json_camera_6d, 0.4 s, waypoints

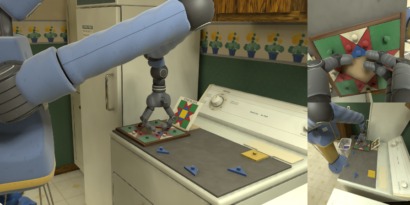R 20 122 1444, -1 97 26, -96 6 -28, 27, tips 0 -26 159, 15 25 160, -15 22 160. Base. Camera 523, 1 -97 -25
{"arm": {"position": [0.020, 0.122, 1.444], "rotation": [0.291, 0.252, -0.923, -0.957, 0.064, -0.284], "gripper": 0.027, "thumb": [0.000, -0.026, 0.159], "index": [0.015, 0.025, 0.160], "middle": [-0.015, 0.022, 0.160]}, "base": [0.000, 0.000, 0.000]}

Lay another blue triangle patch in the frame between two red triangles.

{"arm": {"position": [0.109, 0.131, 1.326], "rotation": [0.043, 0.254, -0.966, -0.999, 0.001, -0.045], "gripper": 0.024, "thumb": [0.000, -0.025, 0.159], "index": [0.015, 0.022, 0.160], "middle": [-0.015, 0.022, 0.160]}, "base": [0.000, 0.000, 0.000]}
